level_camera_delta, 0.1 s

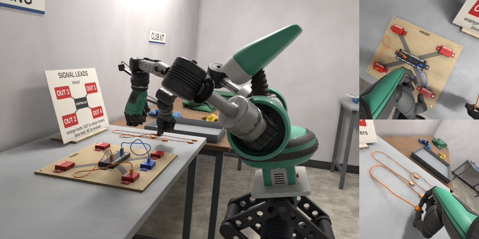R -56 383 1576, -10 100 0, 19 2 98, 3, tips 18 34 106, 18 58 107, 6 45 63, -10 43 56, -22 42 51. L -118 266 1334, 39 70 60, 52 -70 48, 12, tips 18 -28 106, 18 -66 108, 6 -44 74, -10 -40 66, -22 -39 59. Base. Camera 419, 1 19 98, 100 -8 0

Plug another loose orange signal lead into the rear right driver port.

R492479482498486511498t500507497i501494497m500500500r500500500l500499500 L500500500500500500501t500501500i500500500m500500500r500500500l500499500 B500500500
